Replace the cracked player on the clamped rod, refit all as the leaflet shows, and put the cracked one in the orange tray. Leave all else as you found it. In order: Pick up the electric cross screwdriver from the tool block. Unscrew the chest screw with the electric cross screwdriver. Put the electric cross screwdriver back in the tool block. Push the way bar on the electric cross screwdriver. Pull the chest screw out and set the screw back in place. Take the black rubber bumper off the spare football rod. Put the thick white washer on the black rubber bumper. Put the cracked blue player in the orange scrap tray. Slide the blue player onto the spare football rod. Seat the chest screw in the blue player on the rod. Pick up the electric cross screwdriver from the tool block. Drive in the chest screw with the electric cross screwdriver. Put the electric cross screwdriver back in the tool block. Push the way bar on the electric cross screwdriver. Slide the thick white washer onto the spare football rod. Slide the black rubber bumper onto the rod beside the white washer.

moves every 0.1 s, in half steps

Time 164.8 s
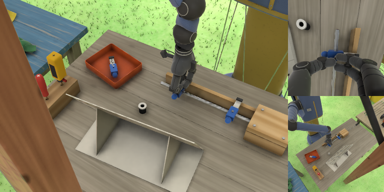C550 R526737466500600500552500585000t500488658i515509660m485506659e479599548

hold
hold
Ri500497499
R504496499
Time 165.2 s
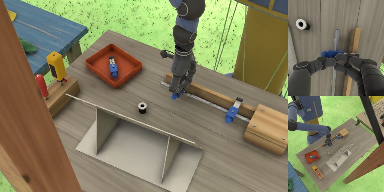C550 R526737466500600500552500585000t500488658i515509660m485506659e479599548

R514496495e507500490
R522498489e514498482
R525498486
R523496487
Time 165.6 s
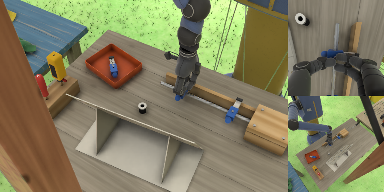C550 R530737463500600500552500585000t500488658i515509660m485506659e482598545

R518496491
R512498496
R506498498
hold
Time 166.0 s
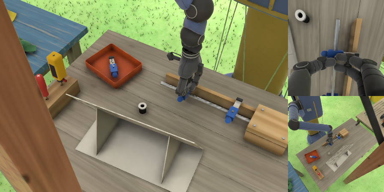C550 R532737462500600500552500585000t500488658i515509660m485506659e483598544

hold
hold
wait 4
R506498498
R508500494
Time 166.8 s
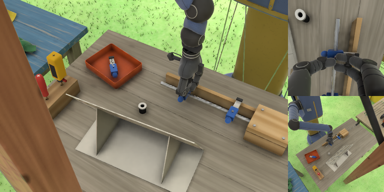C550 R532737462500600500552500585000t500488658i515509660m485506659e483598543

hold
R504498502
R501498504
R498498501
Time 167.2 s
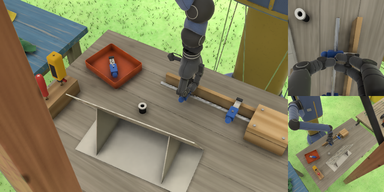C550 R532738462500600500552500585000t500488658i515509660m485506659e483598543

hold
R503498498
R506498498
R507498500
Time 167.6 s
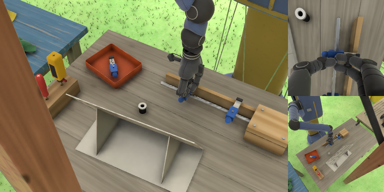C550 R533738461500600500552500585000t500488658i515509660m485506659e483599543

R504498502
R502498503
R500498503
hold
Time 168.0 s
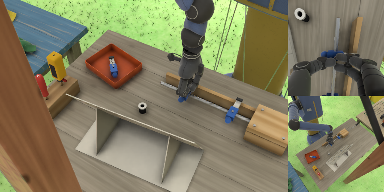C550 R532738462500600500552500585000t500488658i515509660m485506659e483599543

R502498499
R503500498
R506500498
hold
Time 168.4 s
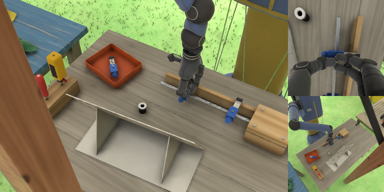C550 R533738461500600500552500585000t500488658i515509660m485506659e483599543

R504498502
R502498503
R501498502
R502500499
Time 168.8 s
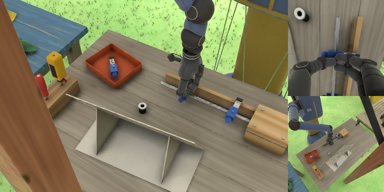C550 R532738462500600500552500585000t500488658i515509660m485506659e483599543

hold
R503500500
hold
hold
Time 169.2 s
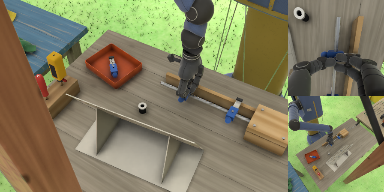C550 R532739462500600500552500585000t500488659i515509661m485506659e483599543

hold
Rt500501499i500498499
Rt500500501i500499500
Rt500498500i500502500m500502500
R503498500t500497500i500503500m500503500
Rt500495500i500505500m500505500
Rt500492500i500509500m500510501
Rt500485501i500516500m500518501
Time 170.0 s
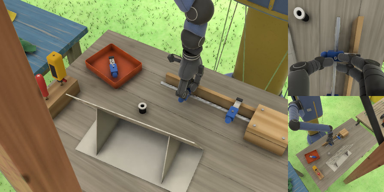C550 R532739462500600500552500585011t500481659i515516660m485513659e483599543

Rt500480502i500521501m500524502
Rt500482508i500525513m500527514
Rt500483515i500519516m500520516
hold
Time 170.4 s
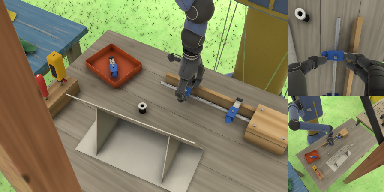C550 R533737462499600500552500585055t500463669i515537672m485543674e483599543

Ri500509507m500504505
Rt500489505i500511505
Rt500491502i500513504
Rt500492500i500514504
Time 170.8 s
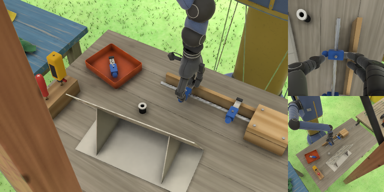C550 R532737461499600501552500585066t500454675i515541676m485546677e483598543

Rt500496499
Rt500499500i500512503
Rt500499501i500512503
Ri500513503
Rt500500501i500514503
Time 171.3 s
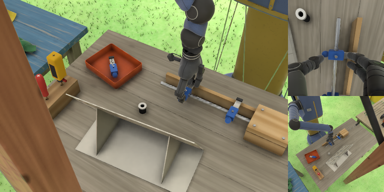C550 R532737461500600502552498585068t500453675i515542676m485546677e484598542

R504502505
R504486505i500515504
R501468502i500512502
R496450501497502502500i500504500
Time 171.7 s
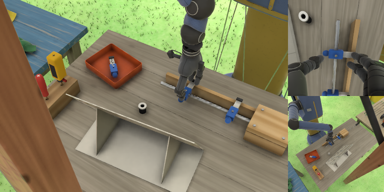C550 R532732462500600501553500585076t500453675i515556679m485546677e483597544

R481436505497510502500i500494498e494464532
R459428506494522502500i500490498e487462545
R442424506494530502500
R435426507494532502500i500495499
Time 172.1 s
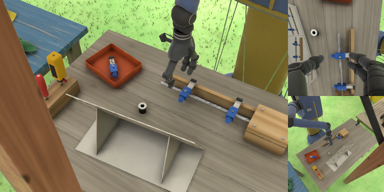C550 R522717463498600497567504574071t500453675i515547677m485546677e480588554

R432426507492532503500
R433424508494534505500
R432426509494534502500e488474554
R426432509494534502500e487478555
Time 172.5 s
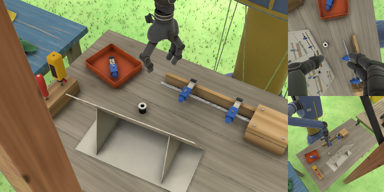C550 R505701464495600492584509554070t500453675i515546677m485546677e476582568

R420440508491534502500e483490553
R416450509491536502500e482498552
R410462511491536502500e479504549
R406472512491534502500e478510547
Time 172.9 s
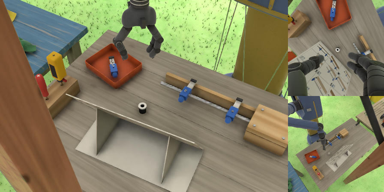C550 R485691466492599487595512529070t500453675i515546677m485546677e472580580

R406482512491534502500e477516543
R403490511490534500500e476524541
R403494511490532500500e478524537
R403496511490532500500
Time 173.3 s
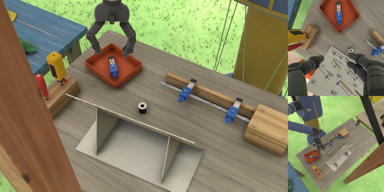C550 R462689468489598482599511503070t500453675i515546677m485546677e467583589

R402496510490532500500
R401498512489532498500
R401498512487532500500e482528529
R401496512487534500500e485524524
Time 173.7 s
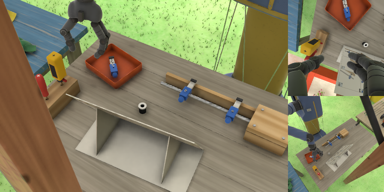C550 R439690470486596477597508477070t500453675i515546677m485546677e463589597

R403496511489532498500
R403496511489532498500
R412498510489528498500
R426496509489524498500
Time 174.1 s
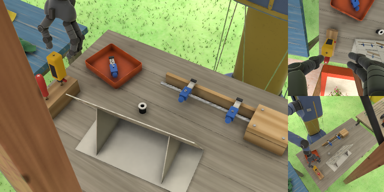C550 R418690472484595473589503455070t500453675i515546677m485546677e460595600

R446496508492518499500
R465496507496512501500e496510498
R481496502498508501500
R492494499498506501500
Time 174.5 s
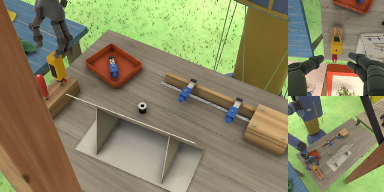C550 R410689473482594472585500447070t500453675i515546677m485546677e459596601

R497498500
hold
R501496502
hold
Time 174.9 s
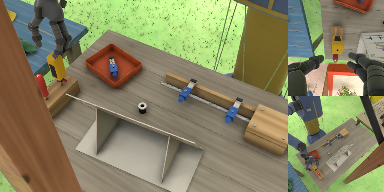C550 R409690473482594472585500447070t500453675i515546677m485546677e459597601

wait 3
R504496499
hold
R504496499
hold
hold
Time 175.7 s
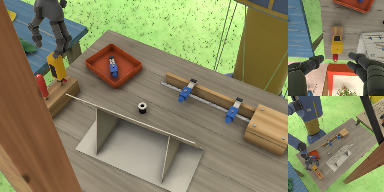C550 R409689473481594472585501447070t500453675i515546677m485546677e459597601

R504520502t500504495i500495494m500496494
R506546501t500505493i500495493m500495493
R506560501499498498500t500505493i500496493m500496493
R504562502t500504493i500496493m500496493e488536501
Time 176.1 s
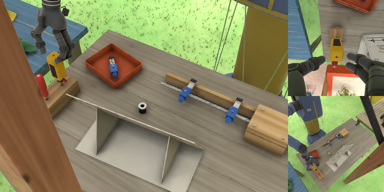C550 R410700473482594471585500447059t500459668i515540669m485540669e457602601

R504562502498498501500t500503494i500496493m500496493e490532500
R507562502t500502496e490534497
R507560502i500501500m500501500
R506554501498498501500t500500504i500499500m500499500
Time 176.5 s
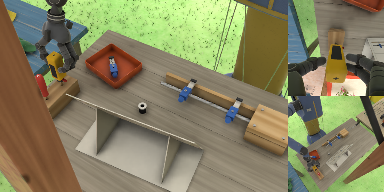C550 R410715473482594471586500448053t500462663i515537664m485537664e455608601

R504540502t500499502i500500499m500500499
R504526502t500501500i500499500m500499500
R506510501t500501496i500500499m500500499
hold
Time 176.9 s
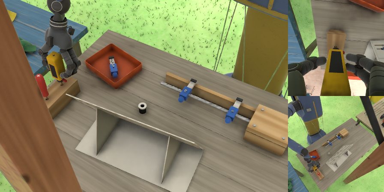C550 R411720473482594470586500449051t500462663i515536663m485536663e454612601

hold
Ri500501500
Rt500502498i500496497m500496497
Rt500504497i500495497
Rt500505498m500496498
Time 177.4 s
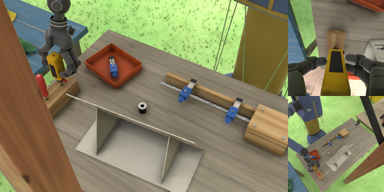C550 R411720473482594470586500449047t500464660i515533661m485533661e454612601

R503496500i500495499m500496499
Ri500495500m500495500
Rt500497501i500495500m500495500
Ri500501500m500495500
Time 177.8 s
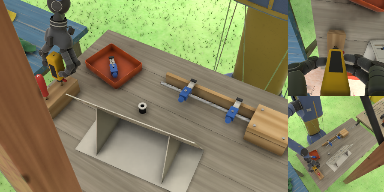C550 R411720473482594470586500449040t500466659i515528660m485529660e454612601

Rt500505498i500498499m500498499
Rt500514495i500493497m500494497
Rt500520492i500487495m500489495
Rt500519492i500486494m500486494
